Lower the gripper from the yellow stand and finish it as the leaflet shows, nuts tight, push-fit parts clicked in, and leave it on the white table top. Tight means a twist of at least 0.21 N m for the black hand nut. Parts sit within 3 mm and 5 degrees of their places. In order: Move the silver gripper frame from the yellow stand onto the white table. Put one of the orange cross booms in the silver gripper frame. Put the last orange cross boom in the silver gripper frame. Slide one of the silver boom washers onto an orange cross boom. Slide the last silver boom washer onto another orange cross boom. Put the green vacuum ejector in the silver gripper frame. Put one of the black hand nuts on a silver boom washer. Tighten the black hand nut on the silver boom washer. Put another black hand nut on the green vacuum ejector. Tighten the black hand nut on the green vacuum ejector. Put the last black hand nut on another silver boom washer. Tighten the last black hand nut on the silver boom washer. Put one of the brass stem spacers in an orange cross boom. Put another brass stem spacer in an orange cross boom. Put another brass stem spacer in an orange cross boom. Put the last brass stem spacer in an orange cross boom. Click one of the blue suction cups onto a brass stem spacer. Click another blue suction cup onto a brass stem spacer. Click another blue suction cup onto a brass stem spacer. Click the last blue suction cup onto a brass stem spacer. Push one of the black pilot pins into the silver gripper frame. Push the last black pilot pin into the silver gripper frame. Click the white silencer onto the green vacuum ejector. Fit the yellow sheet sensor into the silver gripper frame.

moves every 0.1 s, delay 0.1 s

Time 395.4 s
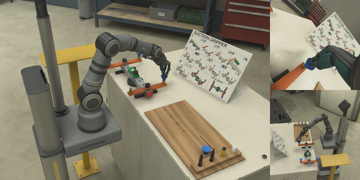C535 R544713597500600501574499567000t511538604i519540605m505542604e474635530

hold
R503499499
R504489495t503516493i499493497
R509485478500503500500t502506497i501501500m500501499
R512485458500505500500t501486501i502517502m500515501
R516492443500506500500t501473501i501525501m500525501
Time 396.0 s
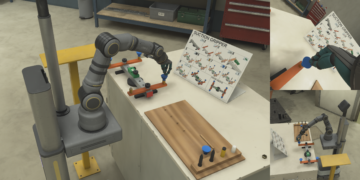C535 R547710591500600500576500565000t512537603i520545606m505546604e472633527

R519497438500506500500t500472501
R520499437500507500500t500482500i499515499m500514500
R519500436499507500500t500493500i499507499m500505500
R519500436499507500500
R519500436500507500500
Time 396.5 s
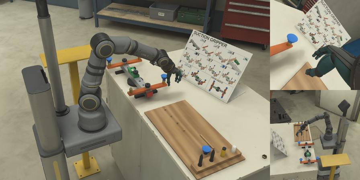C535 R555709564500600500582500558046t513510605i520568606m505569605e468632521

R519500436500507500500
R519500436500507500500
R519500436500507500500
R519500436500507500500
R519500436499507500500
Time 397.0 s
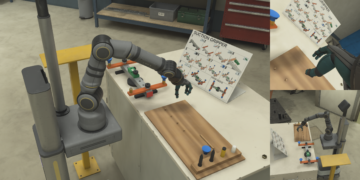C535 R563709537500600501587499549046t513510605i520569606m505569606e470632516

R519501436499507500500
R519501436500507500500
R519501436500507500500
R519500436500507500500
R519501436499507500500
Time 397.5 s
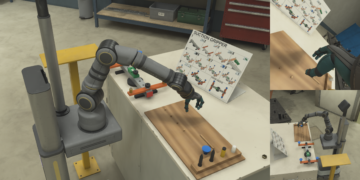C535 R571709509500600500592500540046t513510605i520569606m505569606e477635509

R519504437499507500500
R518509438500507500500
R517520443500508500500
R515532449500508499500
R512539459499507499500
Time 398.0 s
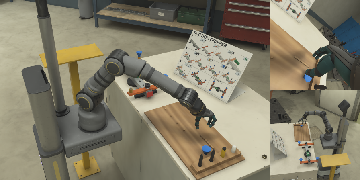C535 R579715483499600500596500529046t513510605i520569606m505569606e486643500

R510539469499505499500
R506533480
R504526490500502500500
R502515496
R501507499
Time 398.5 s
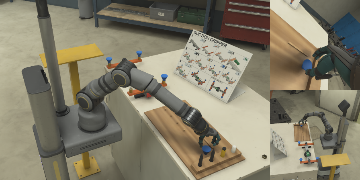C535 R582728474500600500597500524046t513510605i520569606m505569606e492650494

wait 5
R500500501
hold
hold
R500499501
hold
hold
hold
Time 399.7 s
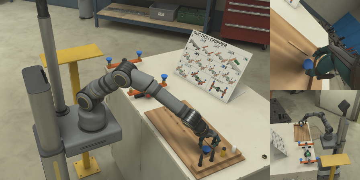C535 R582729475500600500597500524046t513510605i520569606m505569606e492650494

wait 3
R500507500
R499513500
R499518500
R500516500
R500512500
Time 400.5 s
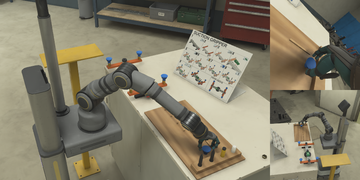C535 R582734474500600500597500524046t513510605i520569606m505569606e493651493

hold
hold
Rt500503500i500497500m500497500
Rt500506500i500495500m500495500
Ri500495500m500495500
Rt500505500i500495500m500495500
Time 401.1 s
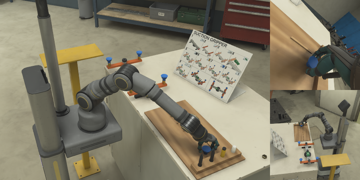C535 R582735474500600500597500524039t513514605i520565606m505565606e493652492

Rt500504500i500494500m500495500
Rt500504500i500494500m500495500
Rt500504500i500494500m500494500
Rt500499500i500499500m500494500
Rt500504499i500498499m500499499
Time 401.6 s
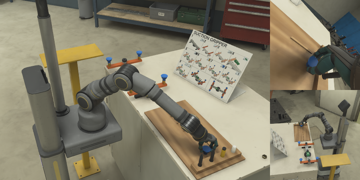C535 R582735474500600500597500524029t513517605i520558606m505558606e493652492

Rt501510498i499496499m500498498
Rt501516496i499493498m500496497
Rm500494498
Ri499492498
Rt501513497
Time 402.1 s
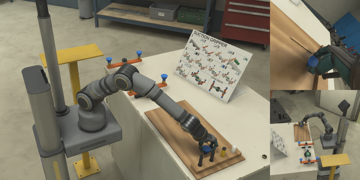C535 R582735474500600500597500524026t513520604i520558605m505558605e493652492

hold
hold
R500487502
R499473505500501500500
R497458515500503500500
R494451526500505500500
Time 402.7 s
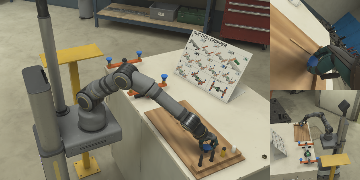C535 R581730475500600500597500524026t513520604i520558605m505558605e491648495

R491451538500506500500
R488456547500506500500
R486469555500507501500
R485482560500507501500
R484492564500507500500
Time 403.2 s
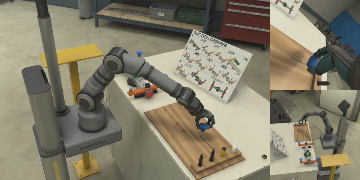C535 R577712493500600500599500514026t513520604i520558605m505558605e480637509

R484497565500506500500
R483499566500506500500
R483500566501506501500
R481500566501507500500
R479499564501507500500
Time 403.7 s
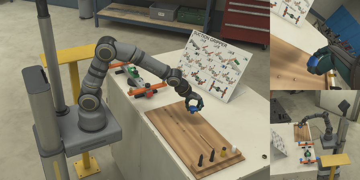C535 R569711522500600500600500505026t513520604i520558605m505558605e471632519

R474498562500507500500
R468498559500507501500
R462498555500508501500
R457497551500508500500
R452496546500508500500
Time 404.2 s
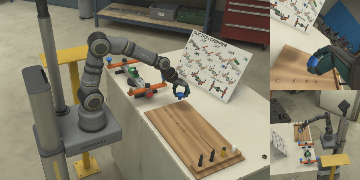C535 R556711548500600500600500494026t513520604i520558605m505558605e462630523

R447496540500508500500
R443496534501508500500
R440496529501507500500
R438496525500507501500
R437496522500507501500
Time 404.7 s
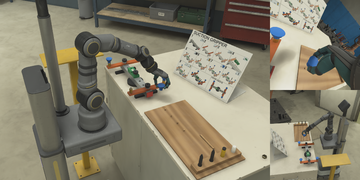C535 R531709564501600500599499484026t513520604i520558605m505558605e451629517

R436495520500507501500
R437495519500507501500
R442496518500506501500
R450499516500505502500
R464505511500504502500
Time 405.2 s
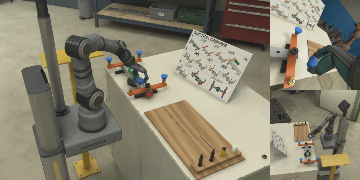C535 R505707572501600500597499474026t513520604i520558605m505558605e444630512

R478511507
R490510503
hold
hold
hold
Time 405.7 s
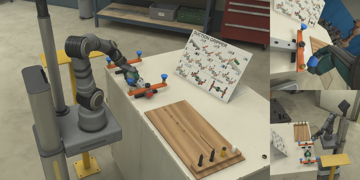C535 R497710575500600500596500471026t513520604i520558605m505558605e445630513

R501500500
hold
hold
hold
R502500499
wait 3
R501500500
hold
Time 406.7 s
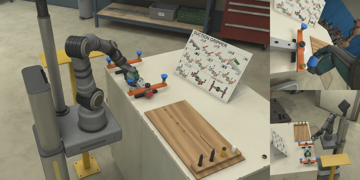C535 R497710575500600500596500471026t513520604i520558605m505558605e445630514

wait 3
R501505499
R501509499501500499500
R501512500
R501511500502501499500
R501510500
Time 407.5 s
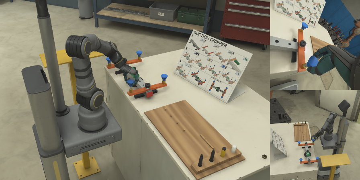C535 R497713575501600501596500472026t513520604i520558605m505558605e445629515

R502508499
R502508499500500500500
R501507499
R501505500
hold
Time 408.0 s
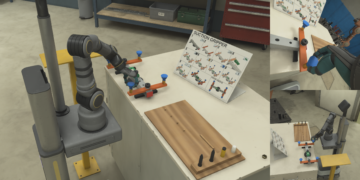C535 R497717575501600502596500471026t513520604i520558605m505558605e447629516

hold
hold
Rt501507499i499496499m500497499
Rt501500500i500499500m500499500
Rt500499500i500501500m500501500
Rt500499500i500502500m500502500
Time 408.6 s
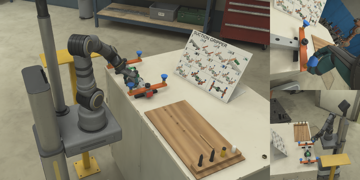C535 R497717575501600502596500471029t513517604i520559605m505559605e447629517

Rt500499500i500503500m500503500
Rt500498500i500503500m500503500
R501500499t500497500i500503500m500503500
Ri500503500m500503500
hold
hold
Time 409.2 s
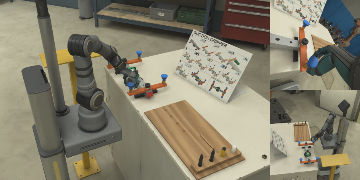C535 R497717575501600502596500471036t513515604i520564605m505564605e447629517

R501496500m500501500
R501491500499500501500
R501486500498500501500
R502485499
R502488500
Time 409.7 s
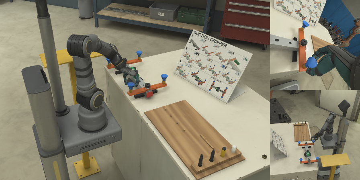C535 R497714575500600500596500471037t513514604i520564605m505565605e446629515

R502493499
hold
hold
Rt500505500i500495500m500495500
hold
Rt500505500i500495500m500495500
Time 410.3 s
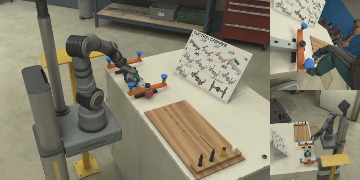C535 R497712575500600500596500471033t513516604i520562605m505562605e445629515

Rt500504500i500495500m500495500
Rt500504500i500495500m500495500
Rt500504500i500495500m500495500
Rt500504500i500495500m500495500
Rt500504500i500495500m500495500
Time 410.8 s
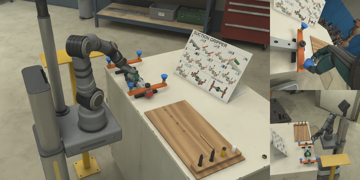C535 R497712575500600500596500471019t513522604i520554605m505554605e445629515

Rt500504500i500494500m500495500
Rt500504500i500494500m500495500
Rt500504500i500494500m500495500
Rt500505500i500494500m500495500
Rt500505500m500495500
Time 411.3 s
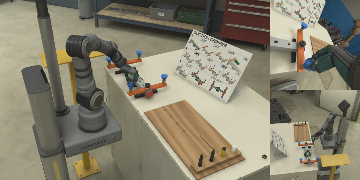C535 R497712575500600500596500471005t513528605i521546606m505547605e445629515

Rt500505500i499497499m500496500
R501501500t500505500
R501504500t500505500
R501507500t500504498i499497499m500498498
R501508500t501511496i498494498m500494497
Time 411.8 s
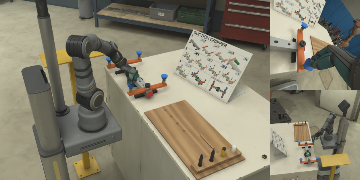C535 R497713575500600500596500471000t513534605i520543605m505542606e446629515

R502510499t501510496
R502512499t502516493i498492496m499492496
R503512498t502518492i498491496
R503512498m499493496
hold
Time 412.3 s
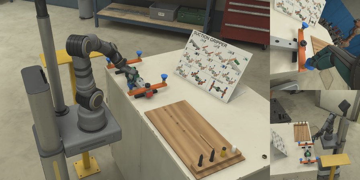C535 R497713575500600501596500471000t512536604i520540605m505539604e446629516

hold
R505499498
R509489496t502516493i497494497
R526485489499498500500t502509496i499499499m500500498
R541486481500497500500t501494500i500508501m501510501
R555493475500496500500t500485501i501513501m501514501
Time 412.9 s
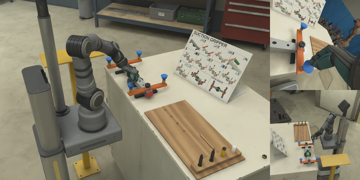C535 R502710573500600500596500472000t513537603i520542605m505541604e445630514

R562498473500496500500t500484501i500514500m500515501
R564500471500495499500
R563500469500495499500
R561500466500495499500
R558500462500495499500i500501500
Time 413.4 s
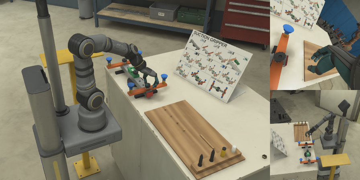C535 R528709561499600500598501478023t513521604i520557605m505557605e450629517

R555501457500495499500
R551500453500495499500
R546500448500495499500
R541500444500495499500
R535500440500496499500
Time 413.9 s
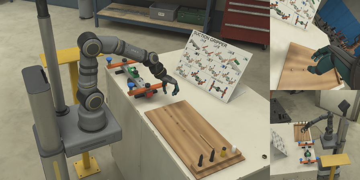C535 R550710542499600500599501486024t513521604i520558605m505558605e458630519

R531500438500496499500
R528499436500496499500
R526499435500495499500
R525499435499495499500
R525500436499495499500
